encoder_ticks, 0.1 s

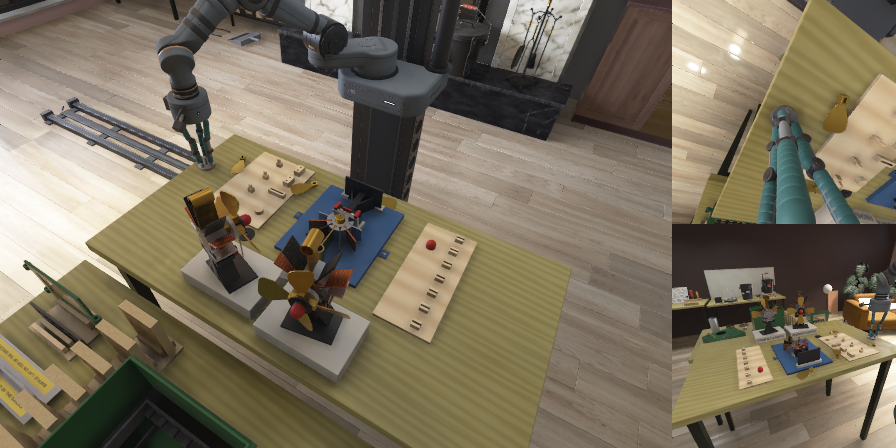R joints 49 -28 47 80 -17 63 73, 572 -278 34, -1 0 -100, -94 35 0, 20. Torso joints 712. Base. Camera 1177 529 745, -59 -35 -73, -52 85 1
2602,1735,2578,2962,1851,2759,2874,20,712,0,0,2048

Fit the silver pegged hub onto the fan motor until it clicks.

2601,1736,2581,2958,1851,2760,2873,0,712,0,0,2048
